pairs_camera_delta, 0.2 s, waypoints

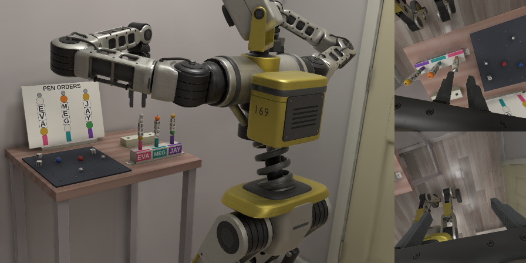R 232 -200 1549, -6 96 28, 79 -13 60, 110. L -182 -86 1384, -6 96 28, -99 -1 -17, 25. Base. Camera 501, 6 -96 -28

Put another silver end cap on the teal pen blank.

R: position x=+0 y=+0 z=+0 | L: position x=-18 y=+5 z=+0 rotation rx=+1.3 ry=-22.0 rz=-6.5 | base forward=+0 left=+0 turn_left=+0.0
